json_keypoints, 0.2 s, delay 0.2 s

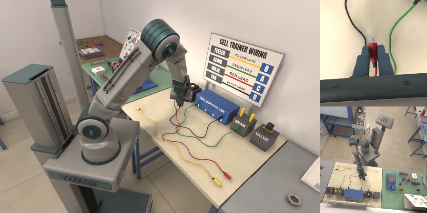R 361 418 936, 4 41 -91, 100 -9 0, 12. Base. Camera 383 -471 1555, -13 80 -59, 98 18 4
{"arm": {"points": [355.7, 368.4, 1045.0, 344.6, 419.4, 935.8, 376.8, 416.3, 935.8]}, "base": [0.0, 0.0, 0.000]}

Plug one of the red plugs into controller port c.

{"arm": {"points": [422.6, 357.7, 1040.4, 432.7, 408.1, 931.5, 451.4, 400.4, 931.5]}}
